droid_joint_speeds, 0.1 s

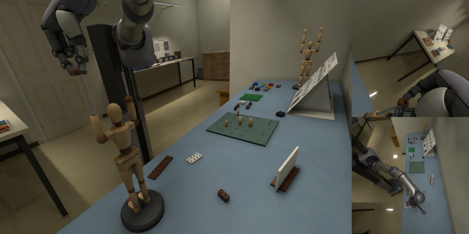R joints 108 47 -100 33 44 -106 102, 207 -669 1127, 0 -5 -100, -99 17 0, 5, tips 13 26 105, 13 51 106, 5 37 56, -8 35 49. Torso joints 828. Base. Camera 432 -922 1143, -22 89 -40, 98 19 -12

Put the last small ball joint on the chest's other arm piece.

[-0.09, -0.02, 0.09, 0.04, 0.02, 0.06, 0.03, 1.00, 0.000, 0.000, 0.000, 0.000, 0.000, 0.000, 0.000, 0.000, 0.000, 0.000, 0.000, 0.000, 0.000, 0.000, 0.000, 0.00]
